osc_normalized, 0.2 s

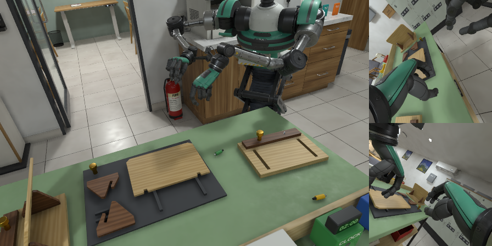R 613 -231 210, 78 7 -62, 62 5 78, 17, tips 15 31 124, 24 62 125, 7 63 125, -10 40 66, -21 39 59. L 644 -87 152, 0 -1 -100, -85 53 -1, 40, tips 15 -19 124, 24 -74 125, 6 -75 126, -10 -40 66, -22 -39 60. Base. Camera 1471 359 665, -70 -46 -55, -50 86 -8

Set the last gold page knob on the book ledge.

[0.000, 0.000, 0.000, 0.000, 0.000, 0.000, 0.66, 0.000, 0.000, 0.000, 0.000, 0.000, 0.000, 0.000, 0.000, 0.000, 0.000, 0.000, 0.000, 0.000, 0.000, 0.000, 0.000, 0.000, 0.000, 0.000, 0.000, 0.000, 0.16, 0.000, 0.000, 0.000, 0.000, 0.000, 0.000, 0.000, 0.000, 0.000, 0.000, 0.000, 0.000, 0.000, 0.000, 0.000, 0.079, -0.362, 0.010]
